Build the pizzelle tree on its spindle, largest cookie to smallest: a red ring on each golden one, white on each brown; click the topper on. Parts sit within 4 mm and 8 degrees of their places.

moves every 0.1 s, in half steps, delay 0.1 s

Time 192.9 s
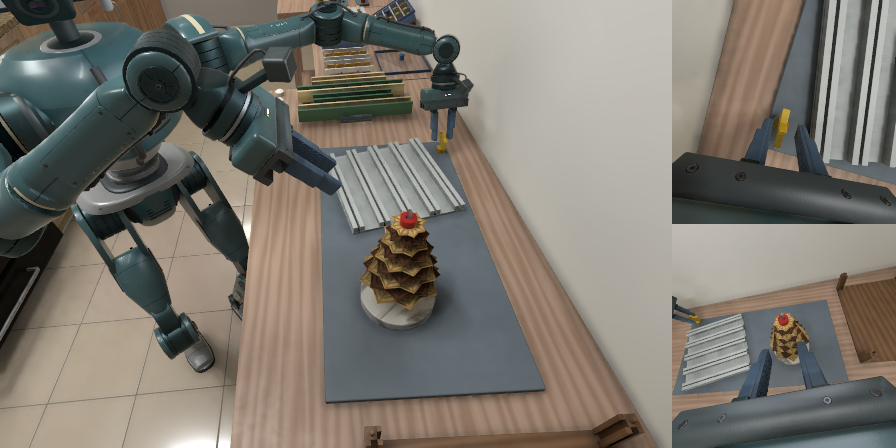C547 R496578341571570508512500401034e394578329 L565649462504595469401500487030e491585498

L500500500
L500500500500502500470
hold
L500500500500500500500
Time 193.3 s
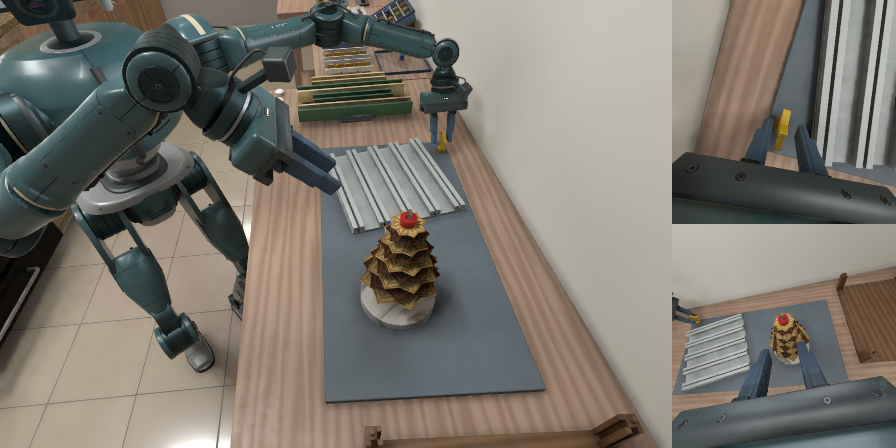C547 R496578341571570508512500401034e393578329 L565650462504595469401500487028e491585498

hold
hold
hold
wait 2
L500482500
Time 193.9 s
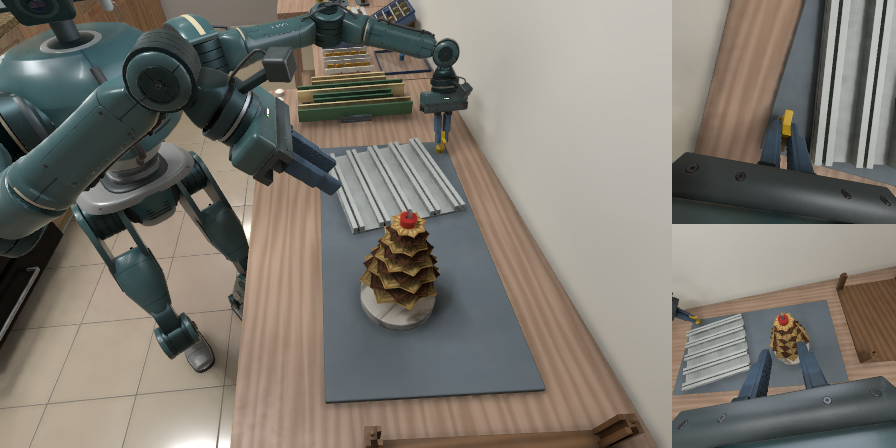C547 R496578341571570509512500401034e393578329 L565650462504595469401500487009e491585498

L499462496
L493442476500496500500
L485434452500490500500
L478434428500484500500
